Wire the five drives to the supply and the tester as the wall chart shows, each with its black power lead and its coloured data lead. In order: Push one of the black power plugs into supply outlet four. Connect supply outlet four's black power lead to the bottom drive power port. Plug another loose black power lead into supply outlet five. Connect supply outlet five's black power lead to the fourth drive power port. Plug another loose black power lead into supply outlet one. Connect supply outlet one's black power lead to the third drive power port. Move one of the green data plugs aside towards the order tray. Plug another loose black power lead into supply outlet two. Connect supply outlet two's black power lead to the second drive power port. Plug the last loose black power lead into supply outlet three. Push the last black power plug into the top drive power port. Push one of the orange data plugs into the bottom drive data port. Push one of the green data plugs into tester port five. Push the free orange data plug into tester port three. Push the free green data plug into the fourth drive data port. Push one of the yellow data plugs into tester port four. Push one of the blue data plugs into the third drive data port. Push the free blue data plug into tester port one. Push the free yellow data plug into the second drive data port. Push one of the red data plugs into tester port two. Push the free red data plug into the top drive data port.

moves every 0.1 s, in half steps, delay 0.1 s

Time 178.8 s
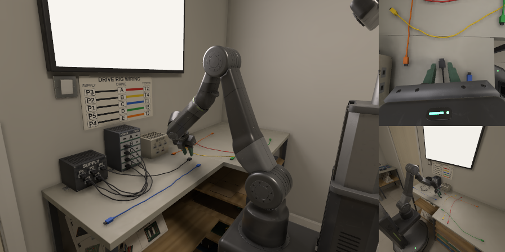C515 R502607514524587544588500452029e529493438

hold
R502500500
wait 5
R500500498
hold
hold
hold
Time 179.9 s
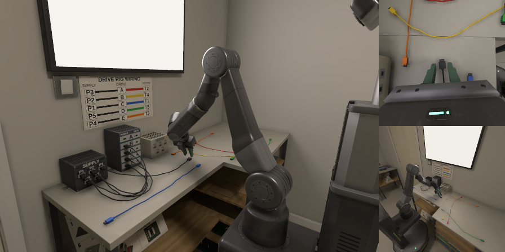C515 R502608515524586544588500452029e528493439

R502512496500496500500
R502526496500494500500
R502526500500496500500
R502518502500498500500
R502512500
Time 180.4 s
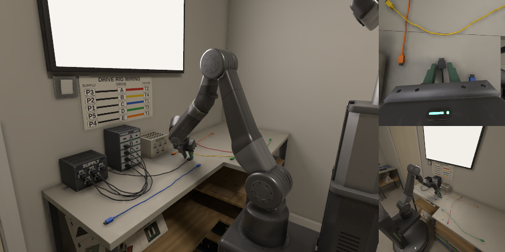C515 R503613515523586545589500455029e527494440

R502508500
hold
hold
R502500500500500500471
hold
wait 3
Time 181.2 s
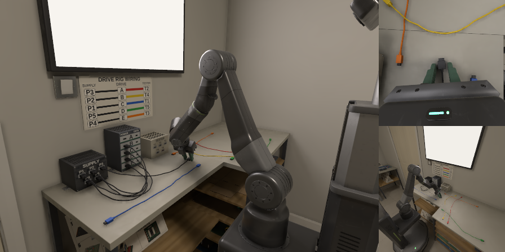C515 R503615515522587545589500455025e526495441

hold
R500496498
R495476494500496500500
R487454489500490500500
R463444471500476500500
R438444453500460500500
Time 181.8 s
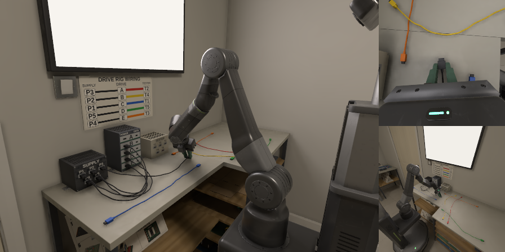C515 R501610514521587545591500458019e528493438

R425446442500450500500
R421446441500446502500
R416448439500446502500
R416448439500446500500
R416448439500446500500
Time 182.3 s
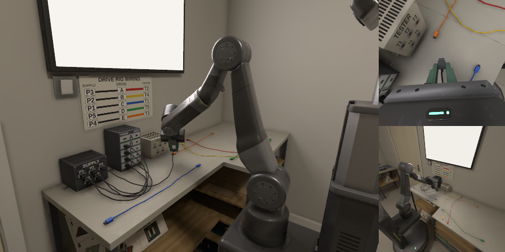C515 R481595500499586550600500502019e535487424

R418448439498446500500
R419448441498446500500
R419448441500446500500
R417450441500446502500
R419454443498446502500
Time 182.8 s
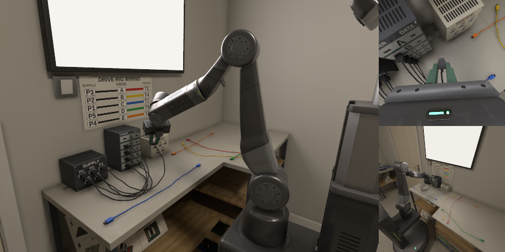C515 R458581484475586544586499550019e540484416

R426470460500452500500
R438488477500462500500
R451502494500474500500
R464506503500484500500
R479506508500492500500
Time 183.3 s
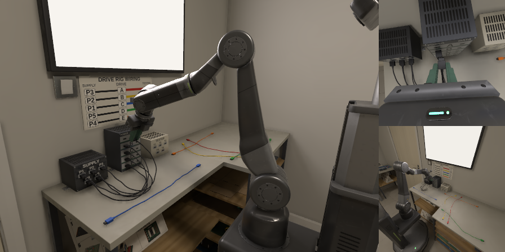C515 R440575475460587531561500580019e535485416

R489500507
R496498504
R500498502500500502500
hold
R502498500
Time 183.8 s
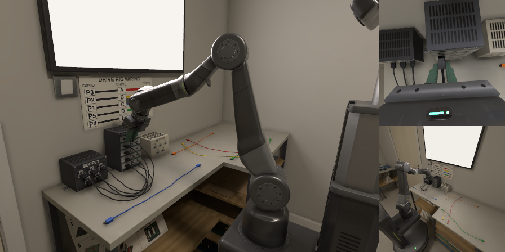C515 R436576476459586529558500582019e532487417

hold
hold
R494498505
R487500507500500498500
R487500509
R489500509
